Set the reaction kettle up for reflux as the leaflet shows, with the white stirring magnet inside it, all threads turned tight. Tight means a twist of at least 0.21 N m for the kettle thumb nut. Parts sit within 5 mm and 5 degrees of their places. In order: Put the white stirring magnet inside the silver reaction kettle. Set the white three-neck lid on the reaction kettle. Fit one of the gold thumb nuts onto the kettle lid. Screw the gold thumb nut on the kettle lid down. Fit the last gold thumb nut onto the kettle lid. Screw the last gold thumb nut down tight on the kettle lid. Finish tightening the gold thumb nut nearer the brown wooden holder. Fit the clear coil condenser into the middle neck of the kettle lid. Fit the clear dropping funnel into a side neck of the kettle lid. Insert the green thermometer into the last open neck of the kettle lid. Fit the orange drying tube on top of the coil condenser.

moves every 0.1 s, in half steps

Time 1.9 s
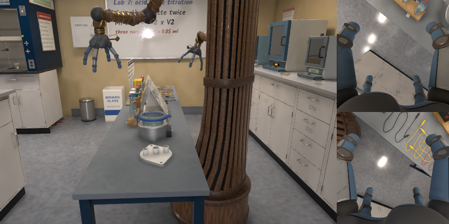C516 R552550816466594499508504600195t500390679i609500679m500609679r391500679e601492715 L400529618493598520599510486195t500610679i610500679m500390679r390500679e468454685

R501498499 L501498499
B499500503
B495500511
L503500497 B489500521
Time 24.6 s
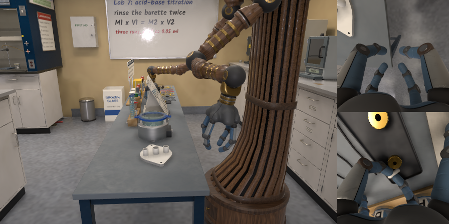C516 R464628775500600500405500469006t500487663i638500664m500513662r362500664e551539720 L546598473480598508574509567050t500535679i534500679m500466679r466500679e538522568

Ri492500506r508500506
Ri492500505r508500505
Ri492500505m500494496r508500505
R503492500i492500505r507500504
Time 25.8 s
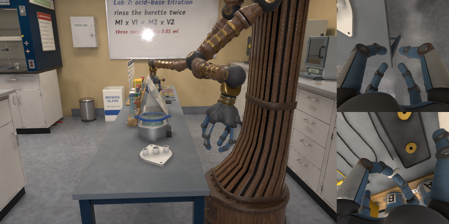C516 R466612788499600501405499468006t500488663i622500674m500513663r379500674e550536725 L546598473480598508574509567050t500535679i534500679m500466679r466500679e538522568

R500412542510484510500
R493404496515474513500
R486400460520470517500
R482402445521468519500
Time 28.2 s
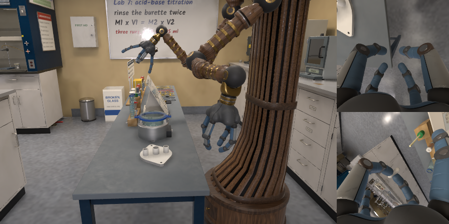C516 R443532689434575502520520404006t500488663i621500675m500513663r379500674e564551698 L546598473480598508574509567050t500535679i534500679m500466679r466500679e538522568

R513504394509468497500
R519510394509466494500
R522514397510468493500
R526520398510470493500
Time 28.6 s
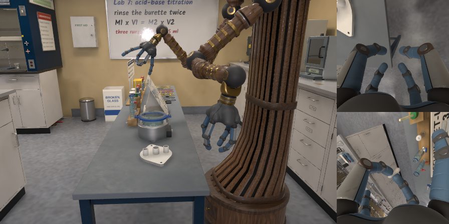C516 R447535666438578493543526414006t500488663i621500675m500513663r379500674e564551694 L546598473480598508574509567050t500535679i534500679m500466679r466500679e538522568

R528524397510468493500
R529526398509468492500
R530528400509470492500
R529528401510470490500
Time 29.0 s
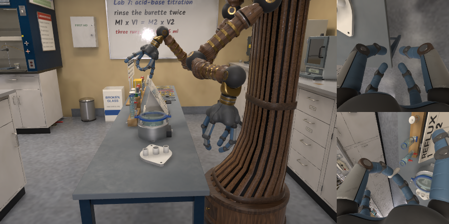C516 R453542642446583485564529429006t500488663i621500675m500513663r379500674e563551689 L546598473480598508574509567050t500535679i534500679m500466679r466500679e538522568

R529528401510470490500
R530530403511470489500
R532534404511468486500
R532538404513468485500
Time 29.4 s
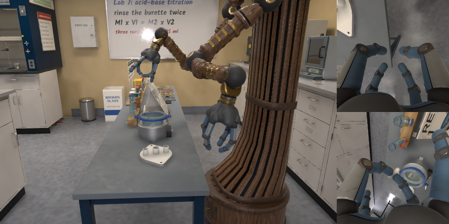C516 R460549620458589482581528448006t500488663i621500675m500513663r379500674e558549685 L546598473480598508574509567050t500535679i534500679m500466679r466500679e538522568

R532540407513468485500
R533544408514468480500
R535548410516468479500
R535550413517468477500
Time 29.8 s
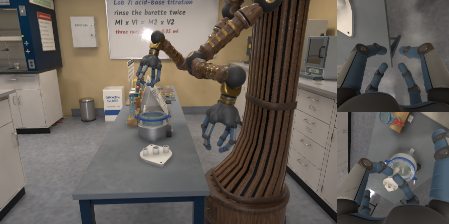C516 R467561600476596486594520473006t500488663i621500675m500513663r379500674e549543678 L546598473480598508574509567050t500535679i534500679m500466679r466500679e538522568

R536552414519468476500
R536554414519468476500
R533558420517470477500
R527566434513474482500
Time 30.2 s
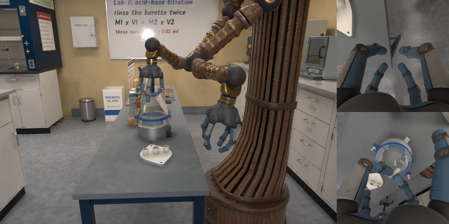C516 R475574581495600498600505498006t500488663i621500675m500513663r379500674e539534665 L546598472480598508574509567050t500535679i534500679m500466679r466500679e538522568

R520570455509482486500
R511566480
R504552499
R501528504
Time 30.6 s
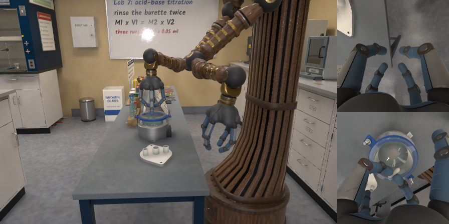C516 R477587577501600501600499503006t500488663i621500675m500513663r379500674e538532660 L546598473480598508574509567050t500535679i534500679m500466679r466500679e538522569

hold
hold
hold
hold
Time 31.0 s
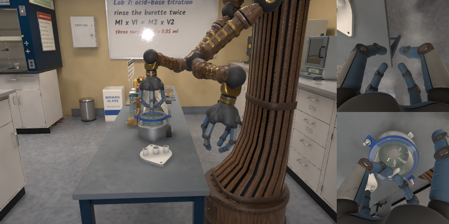C516 R477587577500600500600500503006t500488663i621500675m500513663r379500674e539532660 L546598473480598508574509567050t500535679i534500679m500466679r466500679e538522568

R501498504
R501498507
hold
hold
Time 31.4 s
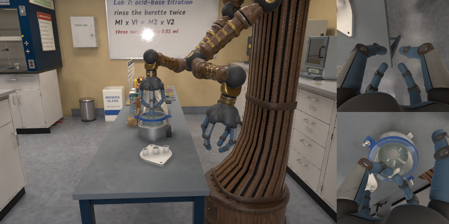C516 R477587577500600500600500503006t500488663i621500675m500513663r379500674e539533661 L546598473480598508574509567050t500535679i534500679m500466679r466500679e538522568

hold
R503522500
R503546500
R504558501
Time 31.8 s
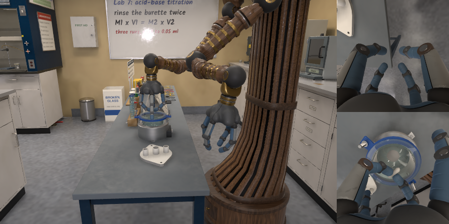C516 R477594577500600500600500503006t500488663i621500675m500513663r379500674e540533660 L546598473480598508574509567050t500535679i534500679m500466679r466500679e538522568

R501554501
R501542501
R501528501
R503514503
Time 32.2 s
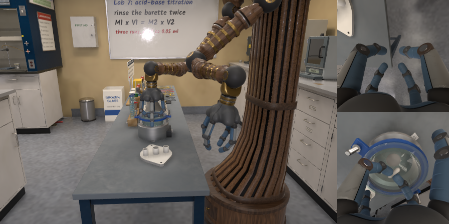C516 R477603577500600500600500503006t500488663i621500675m500513663r379500674e541534660 L546598473480598508574509567050t500535679i534500679m500466679r466500679e538522568

Rt500503498m500496498
Rt500501499m500499499
R501498501t500499500m500501500
Rt500498500
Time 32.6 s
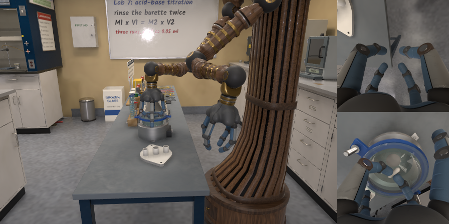C516 R477603577500600500600500503008t500487663i621500675m500514664r379500674e541535660 L546598473480598508574509567050t500535679i534500679m500466679r466500679e538522568

Rt500498500m500502500
Rt500498500i502500499r498500499
Ri513500492m500502500r488500493
Ri516500490m500501499r481500489
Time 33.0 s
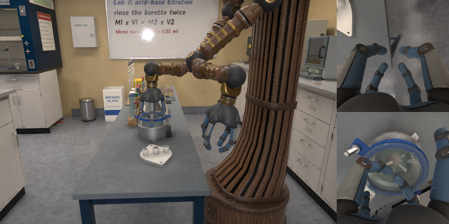C516 R477603577500600500600500503012t500485663i624500673m500516664r376500672e541535660 L546598473480598508574509567050t500535679i534500679m500466679r466500679e538522568

Rt500498499i516500489m500502499r482500488
Ri513500490r488500491
Rt500498500i509500493m500502500r495500495
Rt500498500i506500495m500502500r495500496
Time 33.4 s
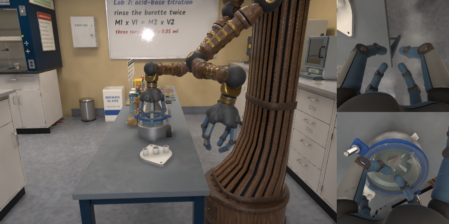C516 R477603577500600500600500503015t500483663i644500659m500518663r360500663e541535660 L546598473480598508574509567050t500535679i534500679m500466679r466500679e538522568

Rr495500496
hold
Rt500498501i501500499r496500496
hold
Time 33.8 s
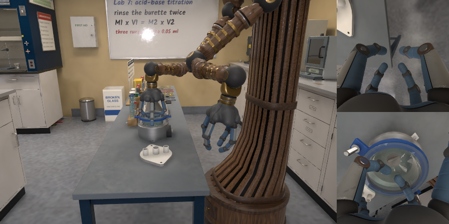C516 R477603577500600500600500503017t500482662i645500658m500518662r356500659e541535660 L546598473480598508574509567050t500535679i534500679m500466679r466500679e538522568

hold
R501466504
R501434501m500501501
R500422497500510494500
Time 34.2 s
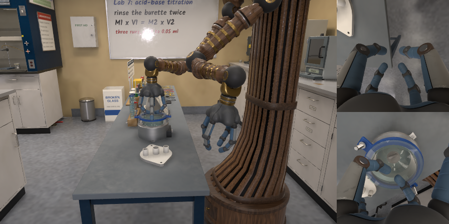C516 R477594577500600500600500502019t500480663i646500657m500519663r354500657e541534660 L546598473480598508574509567050t500535679i534500679m500466679r466500679e538522568

R501430496501520490500t500501500
R500452494503526486500
R500478492503532483500
R499488490502534484500
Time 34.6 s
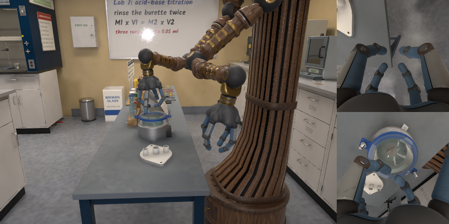C516 R477586575509600500598491484018t500481663i646500657m500519663r354500657e536529656 L546598473480598508574509567050t500535679i534500679m500466679r466500679e538522568

R500488492502534484500
R501486493502534484500
R501488493502534484500
R501488493502532484500
